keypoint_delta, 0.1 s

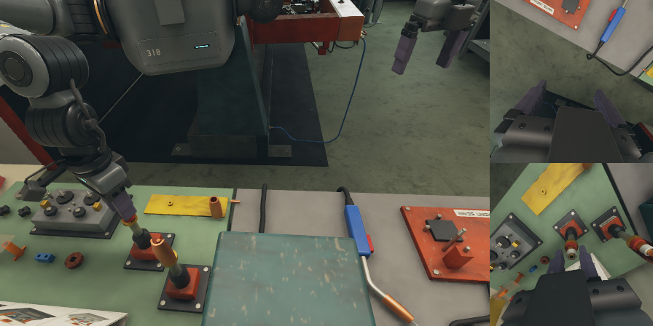R -277 403 306, 0 100 0, 83 0 -55, 31. L 364 241 534, 0 100 0, -99 0 -17, 94. Base. Camera 1451, -4 69 72, 100 6 0

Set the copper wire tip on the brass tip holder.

R502488501499500498502500503
